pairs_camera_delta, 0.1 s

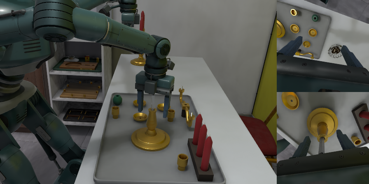R 46 59 841, -4 91 42, 92 20 -35, 74. L -44 -200 1062, -4 91 41, -2 -41 91, 110. Base. Camera 519, 4 -91 -41

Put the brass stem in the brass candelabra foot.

R: position x=+0 y=-7 z=-3 rotation rx=+0.0 ry=+0.0 rz=+0.0 | L: position x=+0 y=+0 z=+0 | base forward=+0 left=+0 turn_left=+0.0
